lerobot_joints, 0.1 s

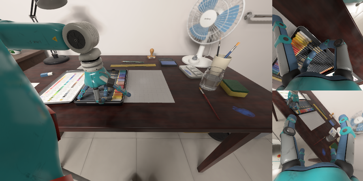R joints 29 27 -17 131 69 -73 93, 383 -48 1029, 24 87 -42, 91 -36 -22, 126, tips 0 -73 123, 72 0 123, 0 72 123, -72 0 123. L joints -5 65 -21 134 -126 84 -89, 257 355 779, 5 -7 -100, -71 -70 1, 18, tips 0 16 111, 95 0 110, 0 -15 111, -96 0 109. Torso joints 436. Camera 137 62 1042, 56 57 -61, 71 -70 0
{"right_j1.pos": 29.0, "right_j2.pos": 27.2, "right_j3.pos": -17.4, "right_j4.pos": 131.2, "right_j5.pos": 68.9, "right_j6.pos": -73.4, "right_j7.pos": 92.9, "right_grip.pos": 100, "right_thumb_x.pos": 0.0, "right_thumb_y.pos": -72.5, "right_thumb_z.pos": 123.2, "right_index_x.pos": 72.4, "right_index_y.pos": 0.0, "right_index_z.pos": 123.3, "right_middle_x.pos": 0.0, "right_middle_y.pos": 72.4, "right_middle_z.pos": 123.3, "right_ring_x.pos": -72.4, "right_ring_y.pos": 0.0, "right_ring_z.pos": 123.3, "left_j1.pos": -4.5, "left_j2.pos": 65.4, "left_j3.pos": -21.1, "left_j4.pos": 134.2, "left_j5.pos": -125.6, "left_j6.pos": 84.2, "left_j7.pos": -88.7, "left_grip.pos": 14, "left_thumb_x.pos": 0.0, "left_thumb_y.pos": 15.6, "left_thumb_z.pos": 111.4, "left_index_x.pos": 94.6, "left_index_y.pos": 0.0, "left_index_z.pos": 110.0, "left_middle_x.pos": 0.0, "left_middle_y.pos": -15.3, "left_middle_z.pos": 111.4, "left_ring_x.pos": -96.1, "left_ring_y.pos": 0.0, "left_ring_z.pos": 108.5, "t1.pos": 436.2}

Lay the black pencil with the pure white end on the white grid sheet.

{"right_j1.pos": 29.0, "right_j2.pos": 27.2, "right_j3.pos": -17.4, "right_j4.pos": 131.2, "right_j5.pos": 68.9, "right_j6.pos": -73.4, "right_j7.pos": 92.9, "right_grip.pos": 100, "right_thumb_x.pos": 0.0, "right_thumb_y.pos": -72.5, "right_thumb_z.pos": 123.2, "right_index_x.pos": 72.3, "right_index_y.pos": 0.0, "right_index_z.pos": 123.3, "right_middle_x.pos": 0.0, "right_middle_y.pos": 72.3, "right_middle_z.pos": 123.3, "right_ring_x.pos": -72.3, "right_ring_y.pos": 0.0, "right_ring_z.pos": 123.3, "left_j1.pos": -4.6, "left_j2.pos": 65.2, "left_j3.pos": -21.5, "left_j4.pos": 133.8, "left_j5.pos": -126.1, "left_j6.pos": 83.9, "left_j7.pos": -88.8, "left_grip.pos": 14, "left_thumb_x.pos": 0.0, "left_thumb_y.pos": 15.4, "left_thumb_z.pos": 111.3, "left_index_x.pos": 96.6, "left_index_y.pos": 0.0, "left_index_z.pos": 108.0, "left_middle_x.pos": 0.0, "left_middle_y.pos": -15.2, "left_middle_z.pos": 111.5, "left_ring_x.pos": -96.0, "left_ring_y.pos": 0.0, "left_ring_z.pos": 108.6, "t1.pos": 436.3}
